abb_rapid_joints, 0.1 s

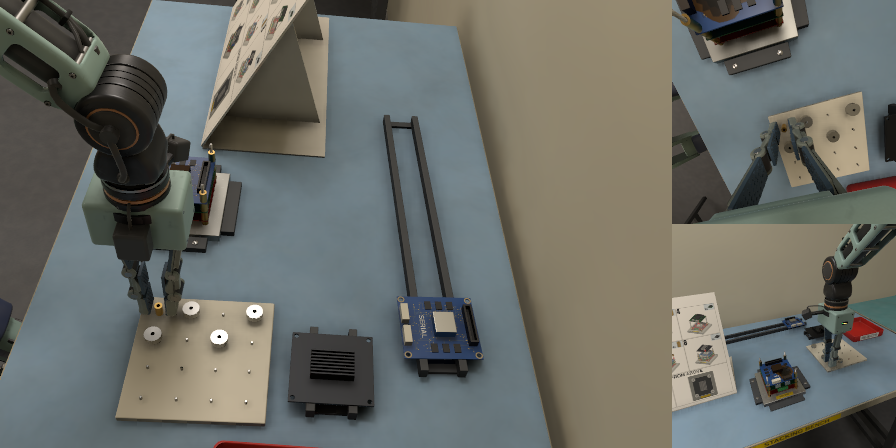R joints 20 14 15 118 -5 49 -91, 429 -42 36, 0 0 -100, 100 0 0, 18. Torso joints 225. Base. Camera 585 -499 675, 6 68 -73, 100 1 9
MoveAbsJ [19.9,13.7,15.5,118.1,-4.7,48.8,-91.5], vmax, fine, tool0;
g_MoveTo 17.8;
Set_torso [224.6];
Set_base [0.0,0.0,0.0];

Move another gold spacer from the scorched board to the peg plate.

MoveAbsJ [20.3,11.4,15.7,116.4,-3.8,52.6,-92.3], vmax, fine, tool0;
Set_base [0.0,0.1,0.0];
